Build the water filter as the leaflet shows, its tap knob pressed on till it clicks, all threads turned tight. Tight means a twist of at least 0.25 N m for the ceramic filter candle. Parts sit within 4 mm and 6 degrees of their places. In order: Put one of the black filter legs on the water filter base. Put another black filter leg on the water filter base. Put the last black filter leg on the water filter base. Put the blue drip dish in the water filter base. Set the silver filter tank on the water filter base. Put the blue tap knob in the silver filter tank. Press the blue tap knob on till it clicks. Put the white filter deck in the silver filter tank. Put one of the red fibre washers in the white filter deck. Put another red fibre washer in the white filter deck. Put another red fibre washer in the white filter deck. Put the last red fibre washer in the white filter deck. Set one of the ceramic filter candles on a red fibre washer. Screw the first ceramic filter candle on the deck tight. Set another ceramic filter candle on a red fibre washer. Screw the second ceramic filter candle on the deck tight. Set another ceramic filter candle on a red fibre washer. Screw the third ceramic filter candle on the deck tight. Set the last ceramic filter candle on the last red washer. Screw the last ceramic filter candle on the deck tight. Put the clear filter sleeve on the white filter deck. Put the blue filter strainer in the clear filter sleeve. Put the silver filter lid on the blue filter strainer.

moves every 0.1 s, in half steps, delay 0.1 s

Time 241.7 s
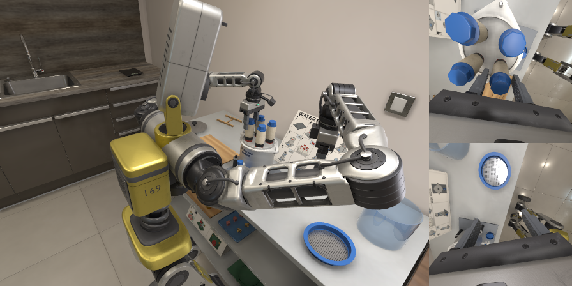C532 R583610397500600500456500410088e567564328 L545628489501600500423501436050e477584512

L500500500500382500500
L500500500500382500500
L500500500500384500500
L500500500500384500500
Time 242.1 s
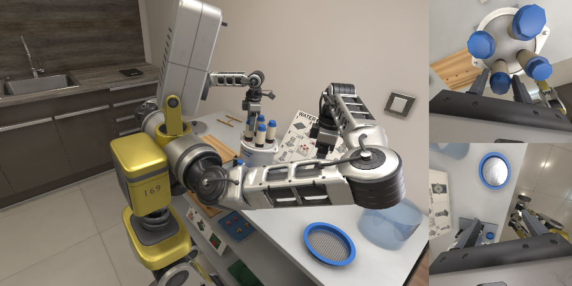C532 R583610397500600500456500410088e567564328 L545627489500600500514501401050e477582512

L500500500499382502500e497482496
L500500500499382502500
L500498500500382500500
L500500500500382500500
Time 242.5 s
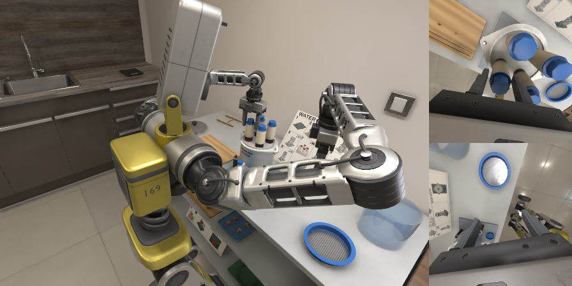C532 R583610397500600500456500410088e567564328 L545628490499600500580501440050e477579511

L499500502500392500500
L500500500500434500500
L498500499500476500500
hold
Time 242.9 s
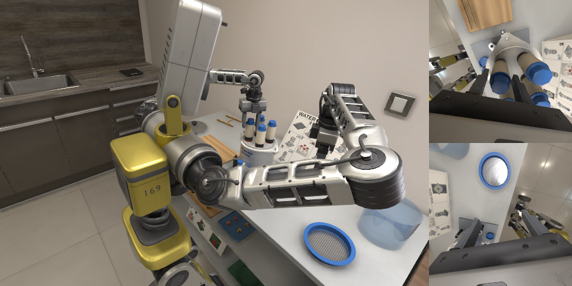C532 R583610397500600500456500410088e567564328 L545627490500600499598500520050e476578511

hold
L500500500500502500460
L500500500500502500460
L500500500500500500460
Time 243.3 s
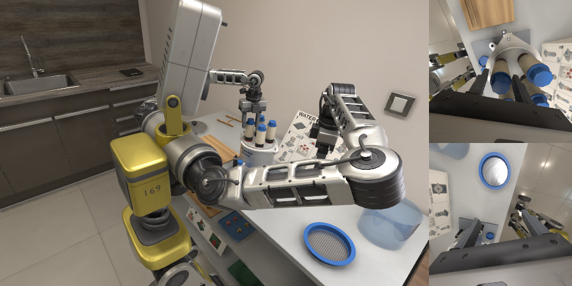C532 R583610397500600500456500410088e567564328 L544627489500600499597500522050e476578511

L500500500500500500490
L500500500500508500490
L500500500500550500490
L500500500500594500500
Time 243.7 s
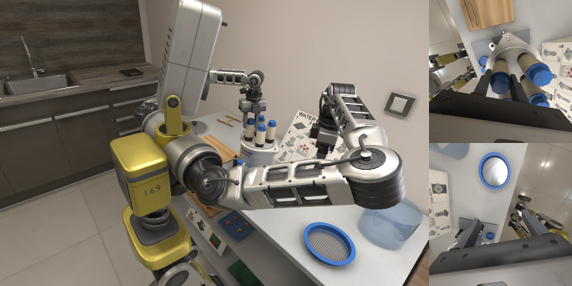C532 R583610397500600500456500410088e567564328 L544627489500600499598500520039e476578511

L502500501500612500500
L502500501500616500500
L502500501500618500500
L502500501501618498500
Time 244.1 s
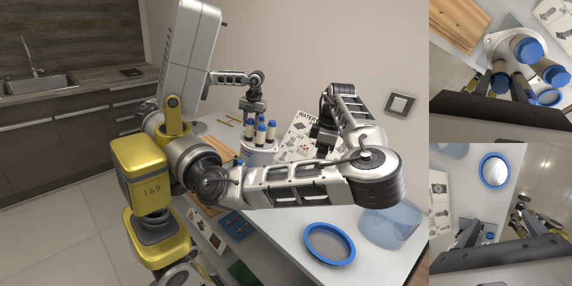C532 R583610397500600500456500410088e567564328 L544627490499600500583500444039e477581512

L502500501501618498500e499504502
L503500499501618498500
L503500499501616498500
L501500498499616497500
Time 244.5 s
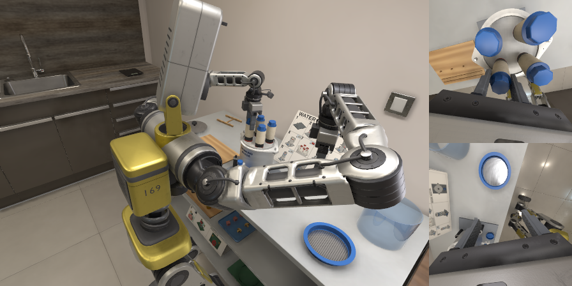C532 R583610397500600500456500410088e567564328 L544627490499600500507500400039e477582512

L501500498499618497500
L501500498499618497500
L501500498499618497500
L501500498498618499500e497500501
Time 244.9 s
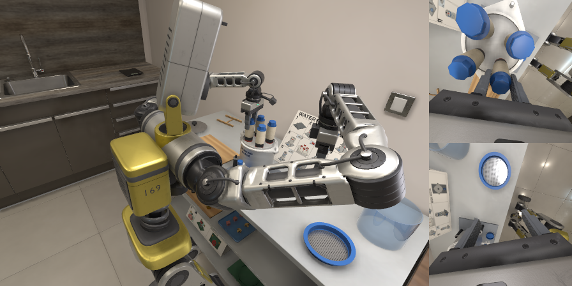C532 R583610397500600500456500410088e567564328 L544628490500600501427500432039e477585512

L501500498498618499500
L501500498498618499500
L501500498498618499500
L501500498498616499500
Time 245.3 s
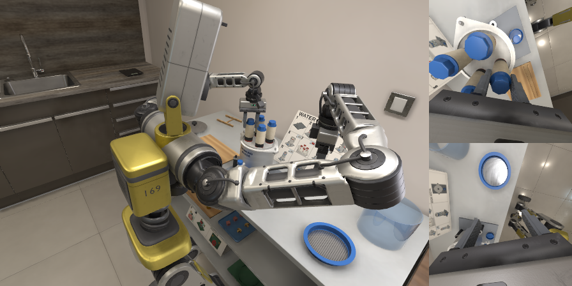C532 R583610397500600500456500410088e567564328 L544628490500600500401500515039e477586513

L501500498498616499500
L498500499498618499500
L498500499498618499500
L500500500498610499500
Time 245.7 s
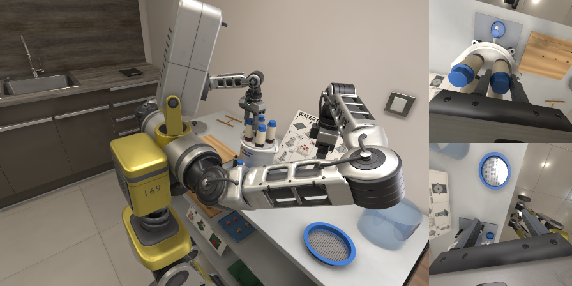C532 R583610397500600500456500410088e567564328 L544628489500600500440500580039e477588513

L500500500498568499500
hold
hold
L500500500498500499500
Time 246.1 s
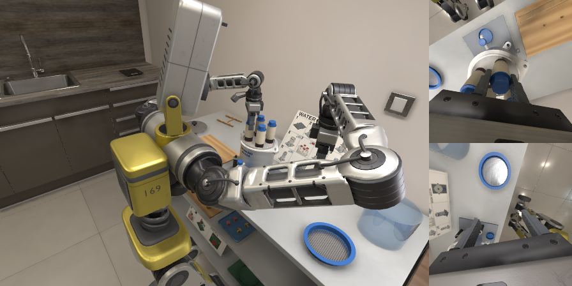C532 R583610397500600500456500410088e567564328 L544628489500600500500500600039e478589513

L500500500498500499511
hold
hold
hold
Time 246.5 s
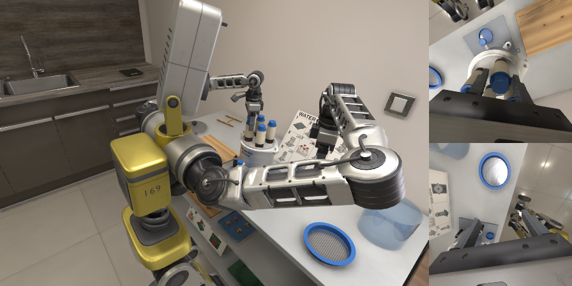C532 R583610397500600500456500410088e567564328 L544628490501600499500501600050e478589513

L500500500500492500500
L501500498500450500500e498488499
L501500498499406502500
L500500500499388502500
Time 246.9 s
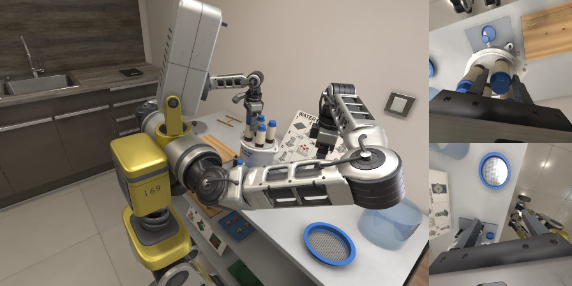C532 R583610397500600500456500410088e567564328 L545628489501600499473501596050e477588513

L500500500500384500500
L500500500500382500500
L500500500500382500500
L500500500500382500500
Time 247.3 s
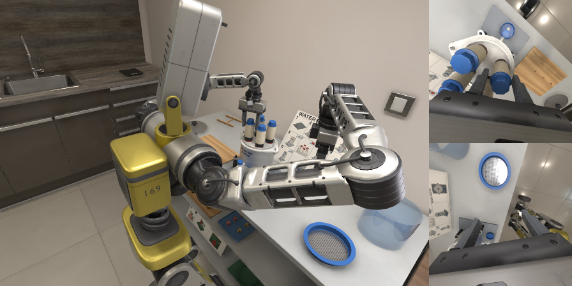C532 R583610397500600500456500410088e567564328 L544628489501600500408501540050e477587513

L500500500500384500500
L500500500500384500500
L500500500500382500500e498488499
L500500500500382500500
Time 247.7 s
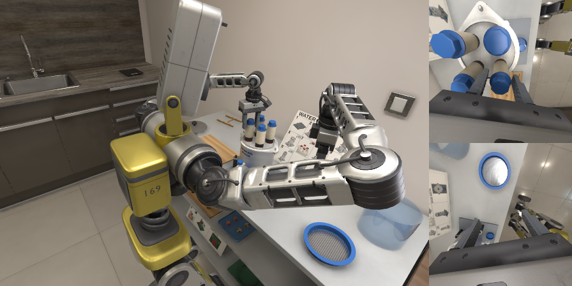C532 R583610397500600500456500410088e567564328 L544628489501600500412501453050e477586513

L500500500500382500500
L502500501500382500500
L502500501500384500500
L500500500500384500500e499486497
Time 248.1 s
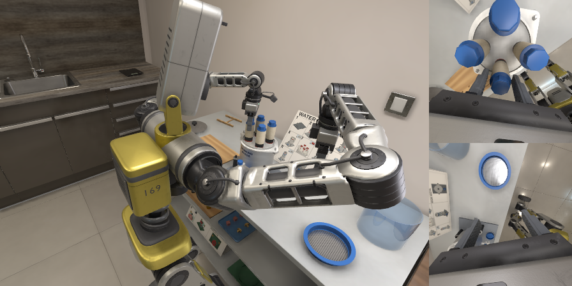C532 R583610397500600500456500410088e567564328 L545628490500600501482501402050e477584512

L500500500500382500500
L497500501499382502500
L499500502500382500500
L500500500500382500500
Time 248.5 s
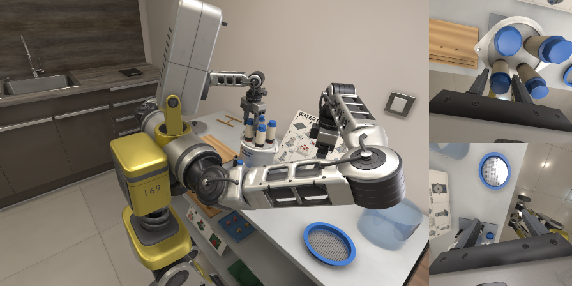C532 R583610397500600500456500410088e567564328 L544628489499600500556501417050e477581512

L500500500500384500500
L500500500500384500500e497482496
L500500500500390500500
L498498499500432500500
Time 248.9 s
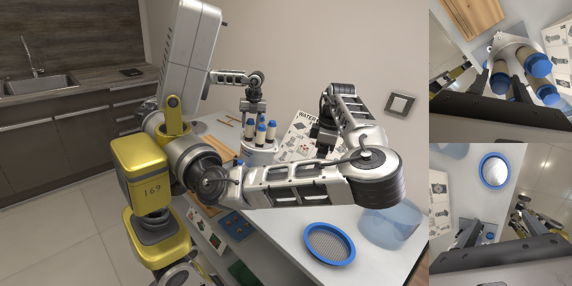C532 R583610397500600500456500410088e567564328 L545628490500600500600500503050e476579512

L500500500500478500500
hold
hold
L500500500500500500460
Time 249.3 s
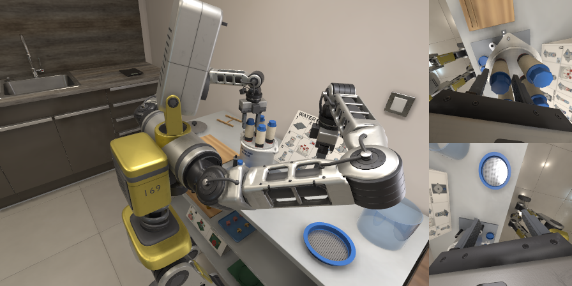C532 R583610397500600500456500410088e567564328 L545628490500600499597500523050e476578511

L500500500500500500460
L500500500500500500460
L500500500500500500490
L500500500500508500490
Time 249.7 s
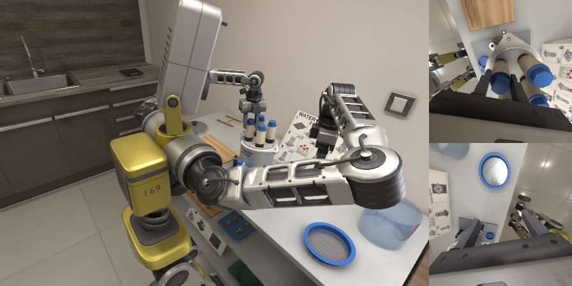C532 R583610397500600500456500410088e567564328 L544628489500600499597500523039e476578511

L500500500500550500490
L500500500500594500500
L500500500500612500500
L500500500500616500500
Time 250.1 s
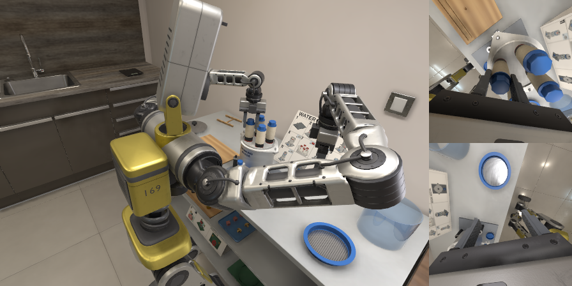C532 R583610397500600500456500410088e567564328 L544628489499600500599501486039e476579512

L500500500500618500500
L500500500500618500500
L500500500500618500500
L500500500500618500500
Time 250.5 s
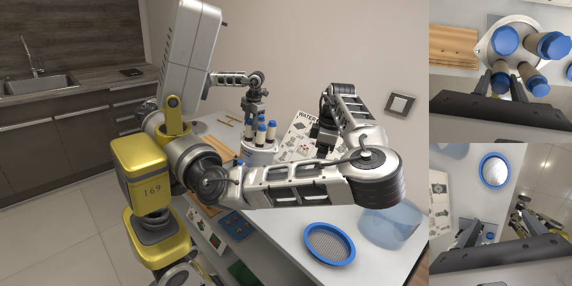C532 R583610397500600500456500410088e567564328 L544628490499600500551501414039e477582512

L500500500500616500500e500500500
L501500498500616500500
L501500498498618499500
L501500498498618499500
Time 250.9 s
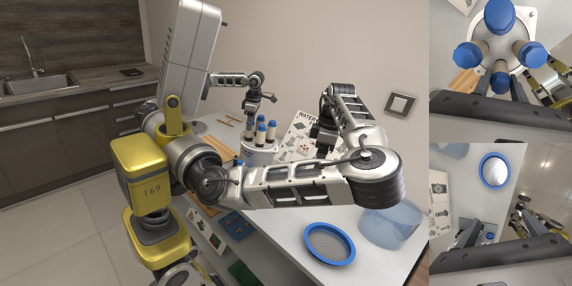C532 R583610397500600500456500410088e567564328 L544628490500600501455501411039e477583512

L501500498498618499500
L501500498498618499500
L501500498498618499500
L501500498498618499500
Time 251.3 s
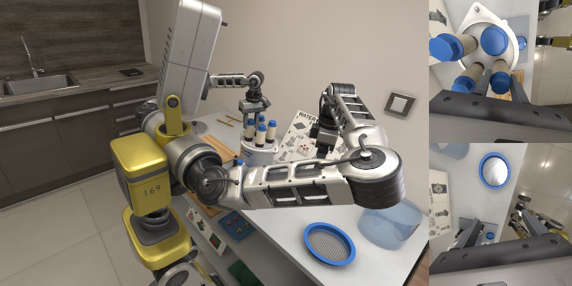C532 R583610397500600500456500410088e567564328 L545628490500600501402501480039e477586513

L501500498498616499500
L498500499498616499500e496504503
L498500499498618499500
L498500499498618499500
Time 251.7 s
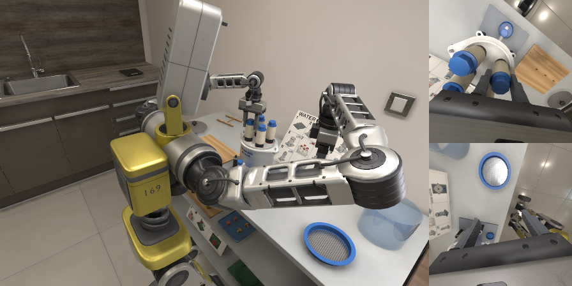C532 R583610397500600500456500410088e567564328 L544628489501600500416501555039e477587513

L501500498498620499500
L503500499499614497500
L504502497499574497500
L502502497497528498500
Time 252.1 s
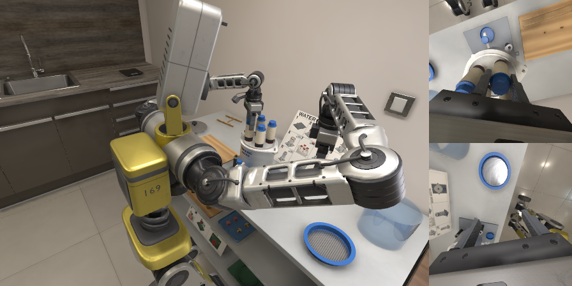C532 R583610397500600500456500410088e567564328 L544628490500600500492500600040e478589513

hold
L501500498
hold
L501500498498504499500
L501500498498504499511
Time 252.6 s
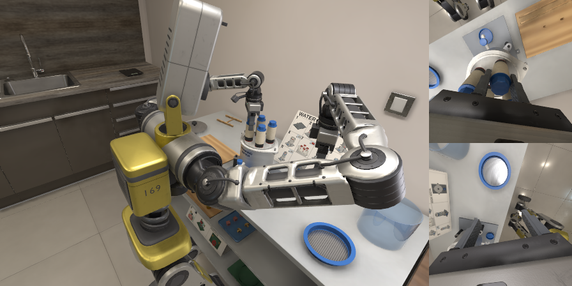C532 R583610397500600500456500410088e567564328 L544628489500600500498500600039e478589513

hold
hold
hold
L499498502
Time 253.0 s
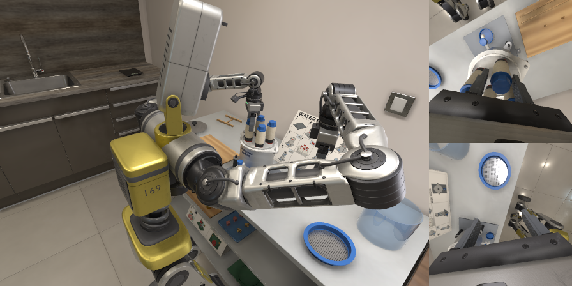C532 R583610397500600500456500410088e567564328 L544628489500600499499501600050e478589513

L499478502
L499452502
L494424503500494500500e495450493
L482406508500482500500e482430492
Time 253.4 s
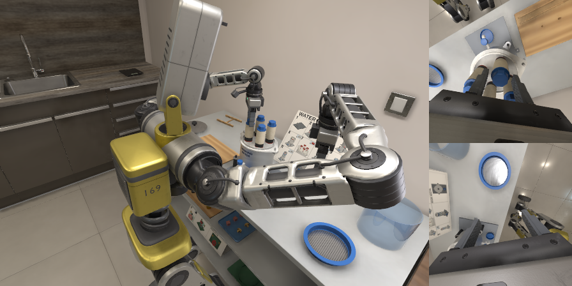C532 R583610397500600500456500410088e567564328 L544623490500600499499501600050e478587512

L452420521500452500500e448430503
L421450536500422500500e413444516
L403474542499404502500e396468523
L401490543499400502500e399492522
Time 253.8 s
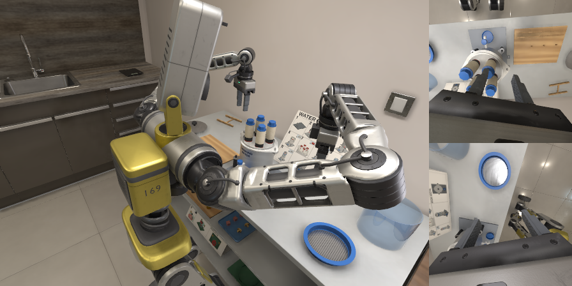C532 R583610397500600500456500410088e567564328 L531606495501600499456501590050e467572513

L410512539499410502500e404512520
L424532534499428502500
L454526520499458502500
L482508508
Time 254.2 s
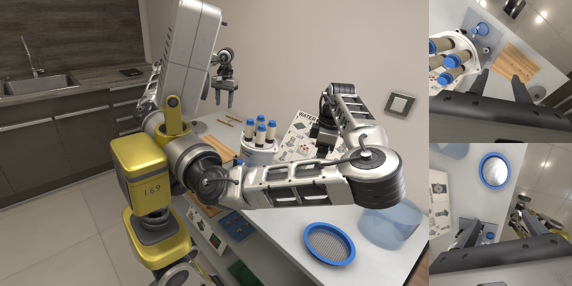C532 R583610397500600500456500410088e567564328 L513609503501600499412501548050e446574518

L497500501500498500500
hold
hold
hold
B493500504
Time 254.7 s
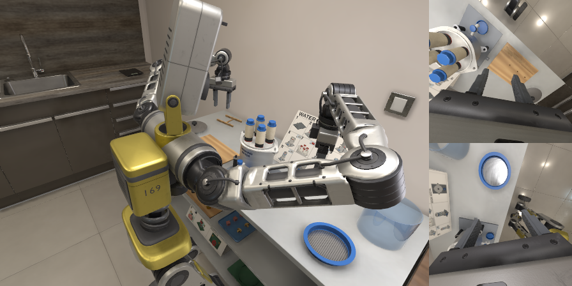C532 R583610397500600500456500410088e567564328 L512610504501600499411502545050e443575518

B479500512
B465499520
R494496499 B453499527
L497498498 B446499531
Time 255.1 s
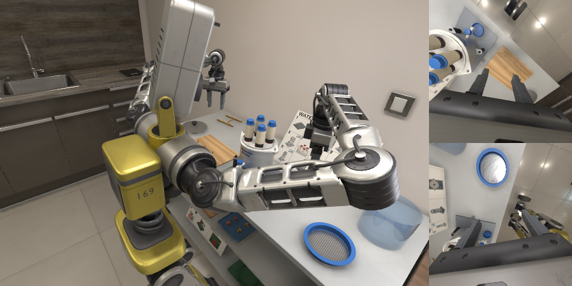C532 R576610397500600500459500409088e562564326 L502610501501600499409501542050e433575512

B443498533
B446498531
B453499527
B464499521
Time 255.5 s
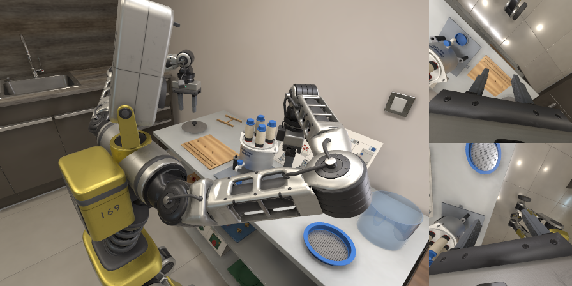C532 R555609393500600500468500405088e549564322 L471609489501600499406502533050e401575494

B477499514
R503502499 B493500506
B509500504
L505502503499500502500 B525500510
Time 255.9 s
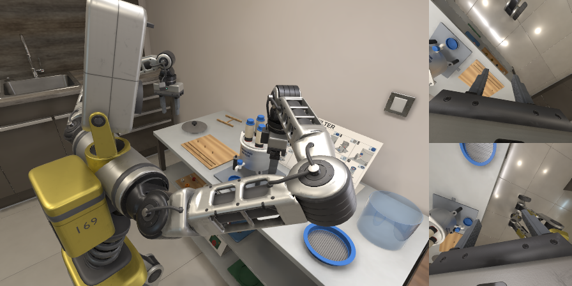C532 R546609390501600500473500404088e543564319 L457609482502600499404502529050e387575484

R504502505 B538501517
L503504504 B548501522
B555501526
L499500502 B557502527
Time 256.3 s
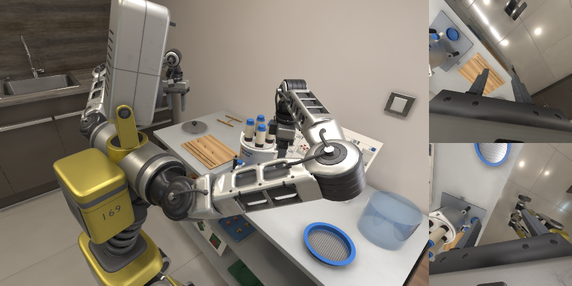C532 R556610407500600500477500403088e556564335 L463609494501600499403501524050e393575493

B555502526
R497500501 B548501523
B538501519
B525500512
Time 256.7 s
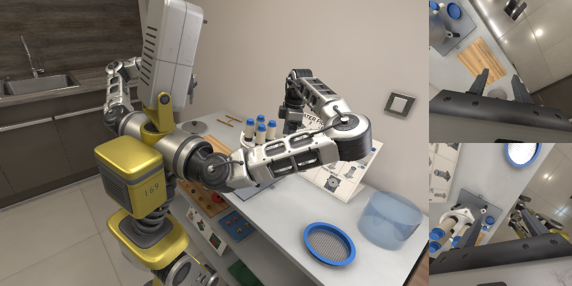C532 R569610435500600500485500401088e575564363 L469610515501600499401501517050e400575508

R497498496 L499500497 B510500505
hold
hold
hold
